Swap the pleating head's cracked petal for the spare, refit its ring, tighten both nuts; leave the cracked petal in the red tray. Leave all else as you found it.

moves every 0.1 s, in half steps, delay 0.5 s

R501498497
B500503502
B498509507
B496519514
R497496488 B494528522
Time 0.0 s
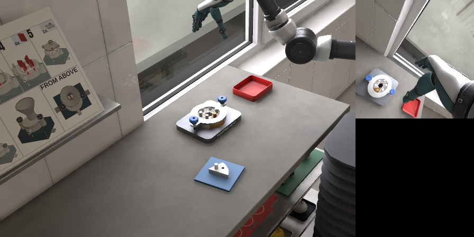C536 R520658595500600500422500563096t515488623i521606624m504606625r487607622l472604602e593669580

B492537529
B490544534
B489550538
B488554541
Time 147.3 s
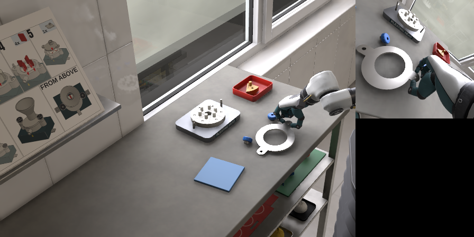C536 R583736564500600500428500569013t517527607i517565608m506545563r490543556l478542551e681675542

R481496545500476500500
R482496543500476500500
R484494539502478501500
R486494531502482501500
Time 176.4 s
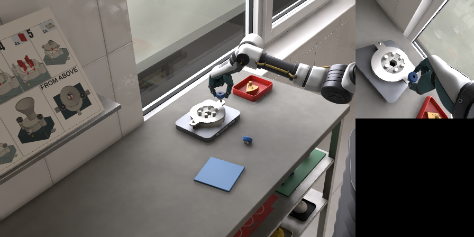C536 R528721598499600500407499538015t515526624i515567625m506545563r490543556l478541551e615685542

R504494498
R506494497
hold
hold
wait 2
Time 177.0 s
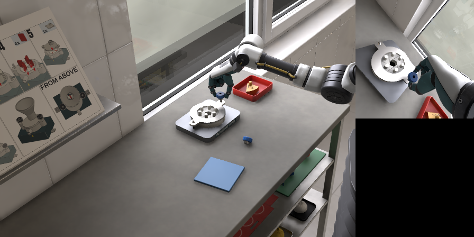C536 R528721598499600500408499538016t515526624i515567625m506545563r490543556l478541551e615685542

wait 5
R501498498
R501502498
R501504498
R501506498
R502506497
R502506497
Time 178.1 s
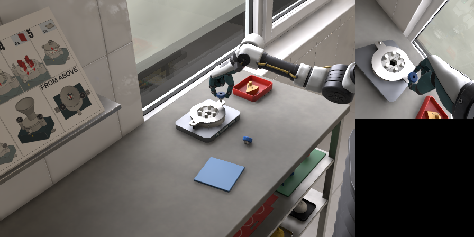C536 R529721598499600500408499538016t515526624i515567625m506545563r490543556l478541551e615685542

R502504497
hold
hold
Rt501508499
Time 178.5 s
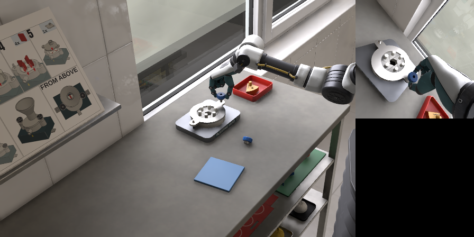C536 R529723598499600500407499538016t515526624i515567625m506545563r490543556l478541551e615685542

hold
Rt501505499i501495499
R500494496t500501500i500499500
Rt500498500i500502500
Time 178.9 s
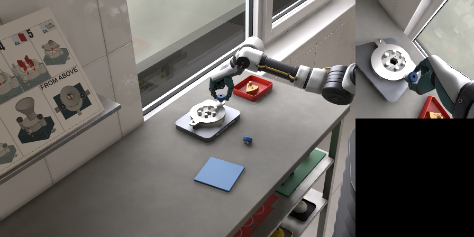C536 R529724598499600500408499538015t515526624i515568625m506545563r490543556l478541551e615685542

Rt500496500i500503500
Rt500493500i500507500m500499502r500499501l500499501
Rt501493500m500499505r500500503
R501496498501500498500m500500506r500499504l501498505
R501496498m500500506r500498507l501499504
Rm500500505
Rm500499505r500499505l501500502
R508496493r500500502
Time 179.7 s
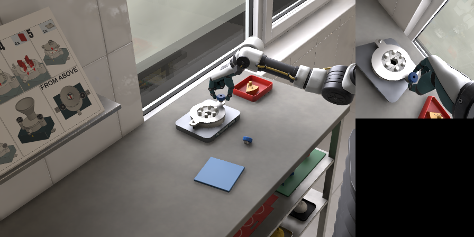C536 R529724598499600500408499538022t514522624i515572626m506545563r490543556l477541551e615685542

R517496491r500500502l500500502
R534496501l500500502
R548494514
R557496505l501500502
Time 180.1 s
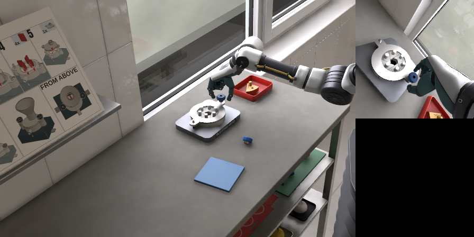C536 R529724598500600500408500538028t515517624i515576626m506544571r490540563l478540555e614685541

R553498480i501494499
R531498455i501492499
R499496442
R466498450497498501500i502496500
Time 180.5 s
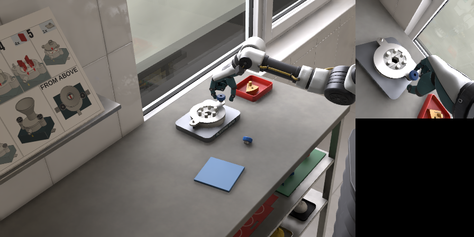C536 R531724597500600500407500538029t515517624i515578626m506544574r490540566l478539558e618686542

R447500476
R451500513i501504501
R469500542i500507501
R502500552i499508501
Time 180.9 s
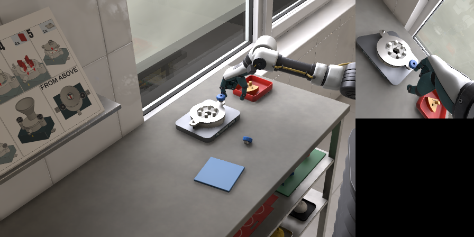C536 R541724597500600501408500539029t515517624i514577625m506544574r490540566l479539560e631686545

R535498551i498509501
R555500525i498501500
R555498488i498495500
R531496455i498492500
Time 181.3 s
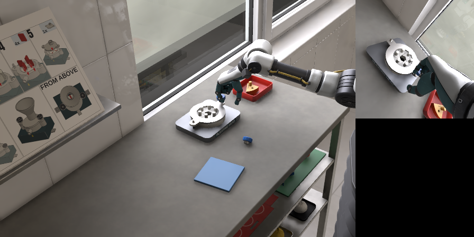C536 R533723591500600500407500538024t515517624i517569624m506544574r490540566l479539560e623689541

R498494439i500491500
R467496449i502492500
R446500473
R451502513
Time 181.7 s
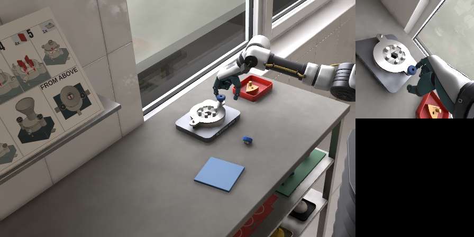C536 R536724599500600500407500538032t515517624i516585626m506544574r490540566l479539560e625685545

R467502541i500506501
R503500555i499508501
R536498553i497510501
R556500528i498503499
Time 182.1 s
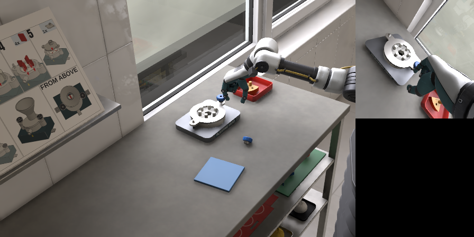C536 R539724591499600500408500538026t515517624i515571625m506543574r490540566l479539560e630688543

R555500488i498495499
R529496454i500493499
R497494441i500494500
R465494449i501494500
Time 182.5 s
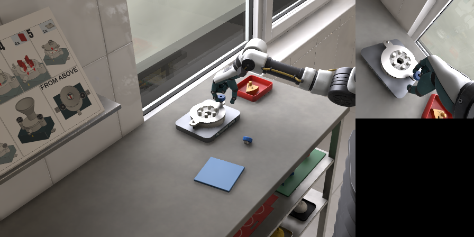C536 R531724594499600499407500537028t515517624i518576626m506544574r490540566l479539560e620687542

R445498475i501500500
R450500515
R468502544i500506501
R503500555i499508501
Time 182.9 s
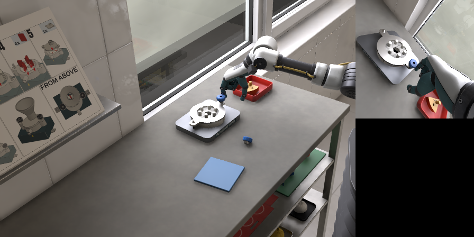C536 R541725597500600500408500538030t515517624i513581625m506544574r490540566l479539560e631686546

R536500553i497510501
R555500525i497502500
R554498487i498495500
R529494454i500494500
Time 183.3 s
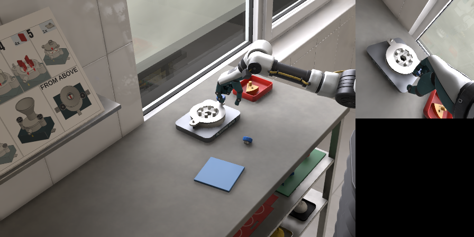C536 R533724590499600500407500538025t515517624i516569624m506543574r490540566l479539560e623689541

R497494441i501493500
R464496451i502494500
R444498477i501499500
R450500515i501503501
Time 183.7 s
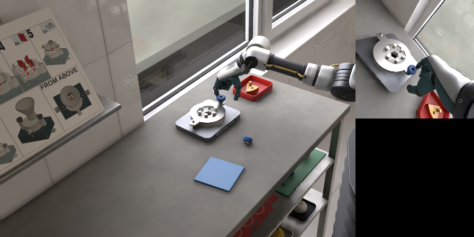C536 R536725599500600499407500538031t515517624i514583625m506544574r490540566l479539560e625685545

R468502544i500506501
R479500548i499507501
R484498539i498508500
R488498521i498503500
